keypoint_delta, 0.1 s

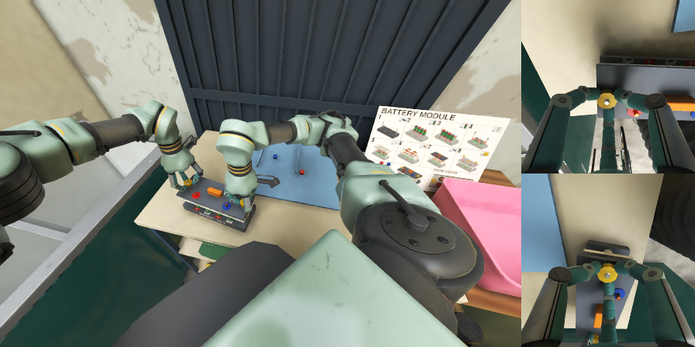R -50 462 306, 0 100 0, -66 0 -75, 23, tips 0 -20 146, 16 9 145, -16 11 146. L -249 462 385, 0 100 -1, 98 0 18, 22, tips 0 18 145, 18 -10 146, -17 -9 145. Base. Head -37 47. Camera 1394, 0 73 68, 100 0 0

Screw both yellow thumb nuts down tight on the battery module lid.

R499499501499501477502501524t500518491i481489488m520479484 L500499500485500497515500504t499483491i475520482m533504480 B500500500 E501500
